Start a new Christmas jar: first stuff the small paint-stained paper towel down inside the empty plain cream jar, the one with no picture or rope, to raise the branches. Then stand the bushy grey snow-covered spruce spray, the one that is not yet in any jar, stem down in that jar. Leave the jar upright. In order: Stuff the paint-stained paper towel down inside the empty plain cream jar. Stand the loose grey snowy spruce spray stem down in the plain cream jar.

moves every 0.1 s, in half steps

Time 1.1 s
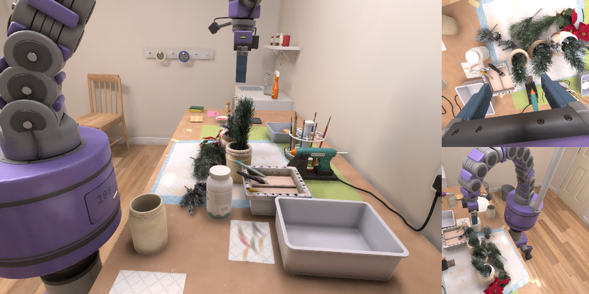C524 R516527439500600500507500600094e466443416

R499496498
B495500500
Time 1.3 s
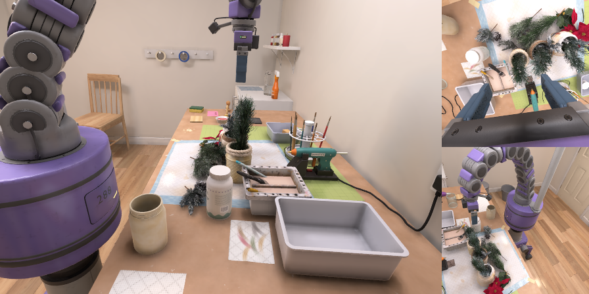C524 R516527439499600500507500600094e466443416

B484500500
B469500500
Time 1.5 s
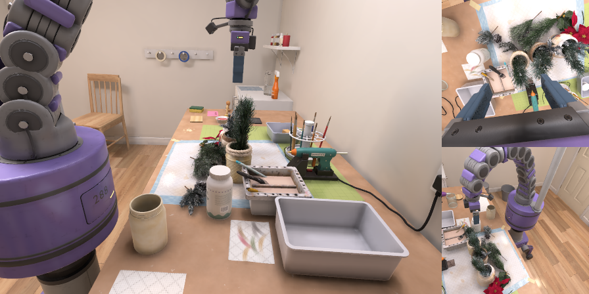C524 R514528439499600500507500600094e463443417

B456500500
B448500500
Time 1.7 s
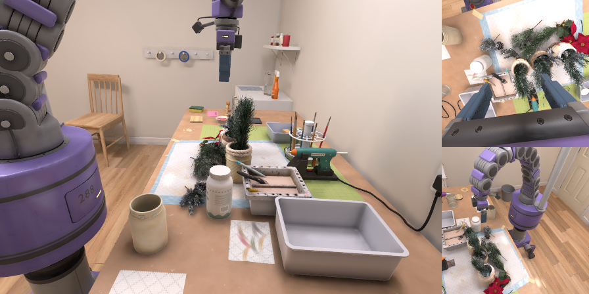C524 R501527440499600500507500600094e453443417

B445500500
R499498498 B447500501
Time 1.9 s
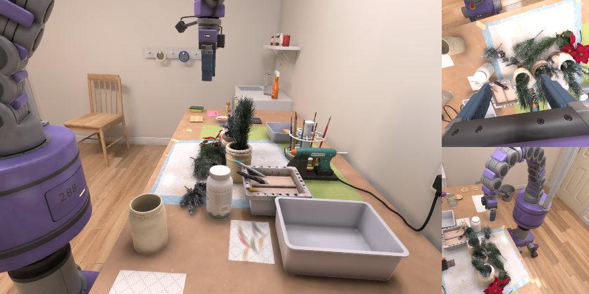C524 R489527441499600500506500600094e441443418

B454500501
B466500500
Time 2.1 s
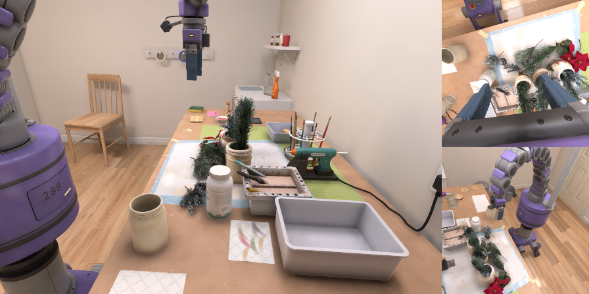C524 R479527442500600500506500600094e431443419

B480500500
hold
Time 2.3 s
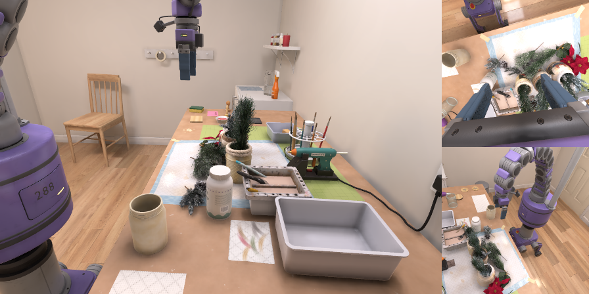C524 R476527442500600500506500600094e426443419

hold
hold
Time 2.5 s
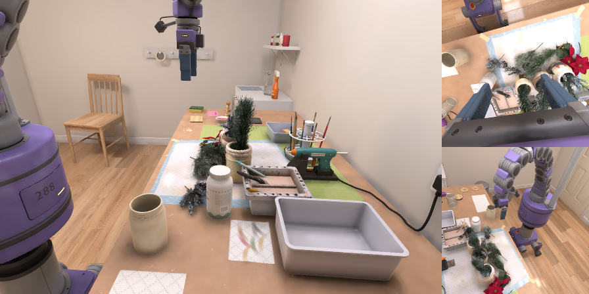C524 R477527442499600500506500600094e426443419

hold
hold
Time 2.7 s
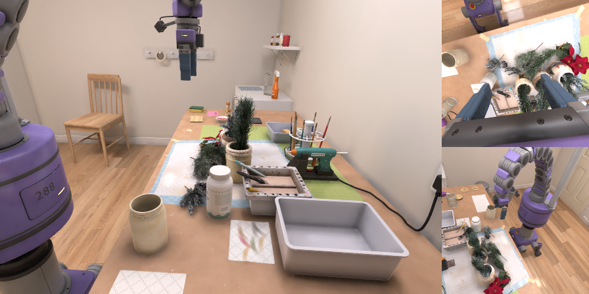C524 R476527442499600500506500600094e426443419

hold
R510500478
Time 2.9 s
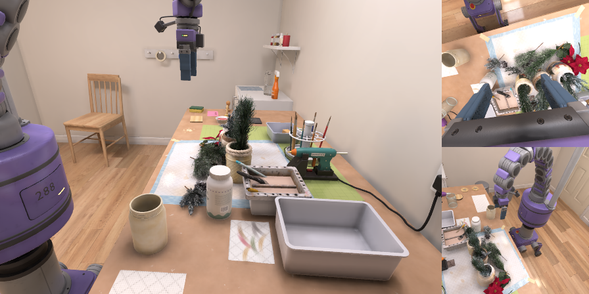C524 R477527442499600500506500600094e426443419

R521504456
R535510437
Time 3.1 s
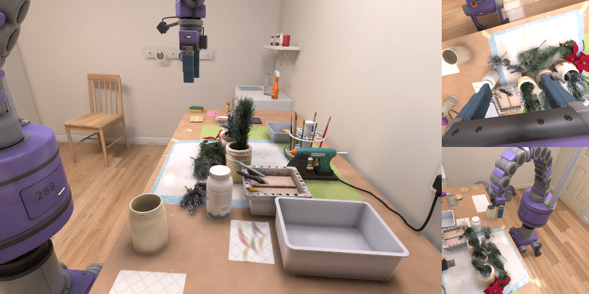C524 R480528436499600500506500600094e428443416

R542512424
R549516413
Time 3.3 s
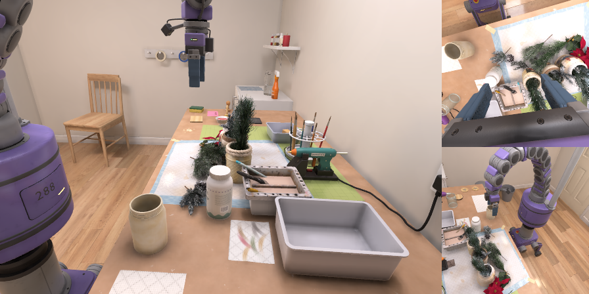C524 R485530427499600500506500600094e432445411

R552520410
R550524409
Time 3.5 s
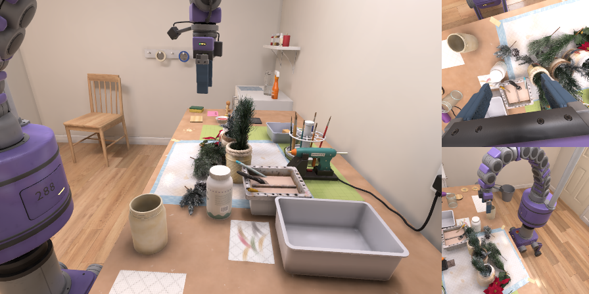C524 R491533417499600500506500600094e437448405

R550526409
R550526409
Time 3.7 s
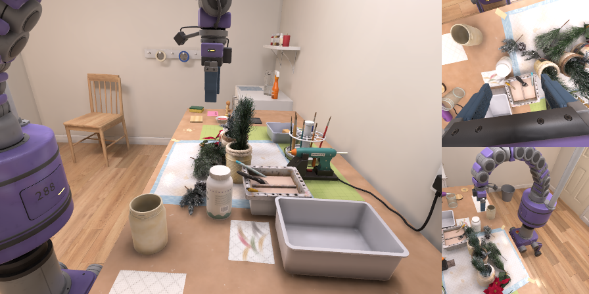C524 R497536408499600500506500600094e442451400

R551530412
R549538413
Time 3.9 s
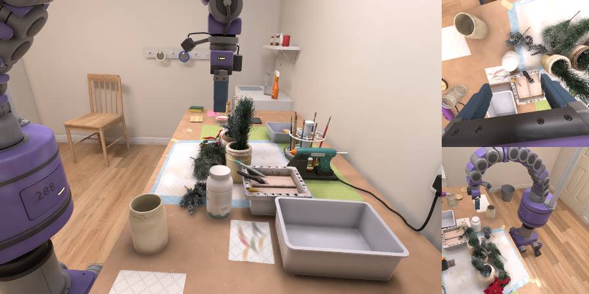C524 R502539400499600500506500600094e447456394

R550540416
R547548419500502498500
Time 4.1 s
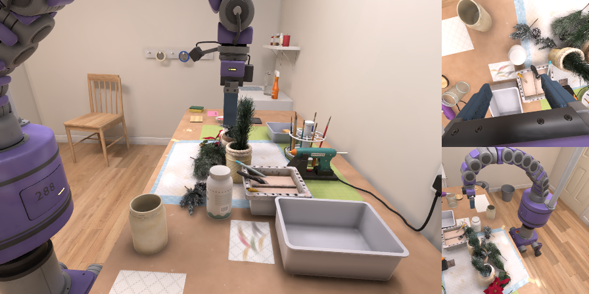C524 R509545389499600500507500600094e452461390

R546554423
R540566430499500498500
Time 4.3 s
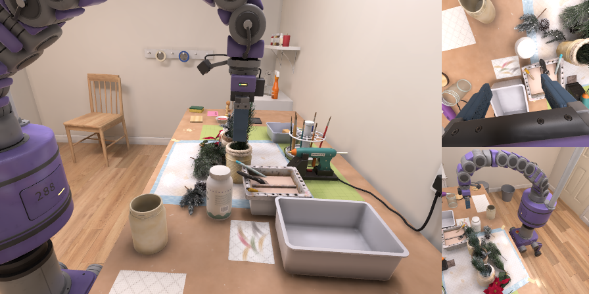C524 R514551380499600501507500600094e457468385

R534578440
R526588455
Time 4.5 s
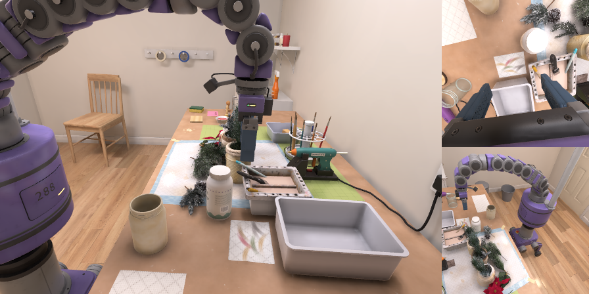C524 R517561374499600500507500600094e461476382

R521594466
R515600473
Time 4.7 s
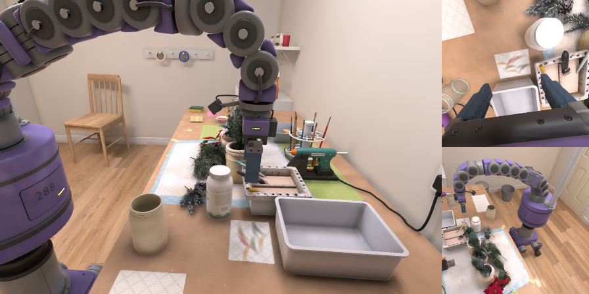C524 R520572370499600500507500600094e465484380

R514602477
R510600484
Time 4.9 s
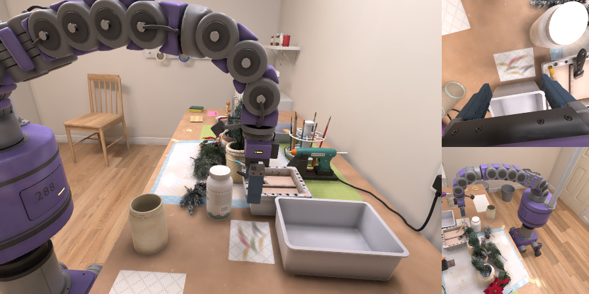C524 R521583368499600500507500600094e468493378

R506598491
R501596496
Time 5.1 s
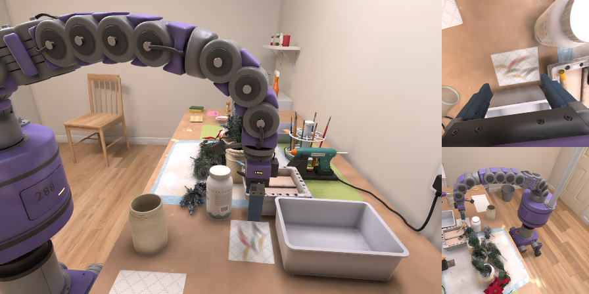C524 R522594367499600500507500600094e470501378

R500592500
R500574502
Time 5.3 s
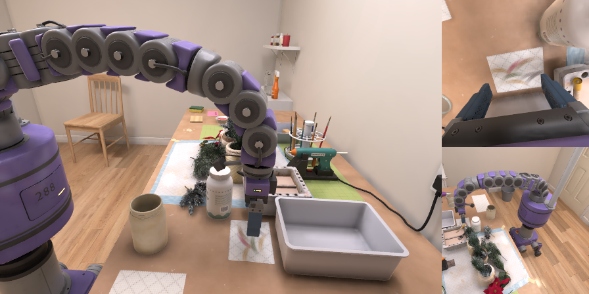C524 R522602367499600500507500600094e472508378

R497556503
R500528502
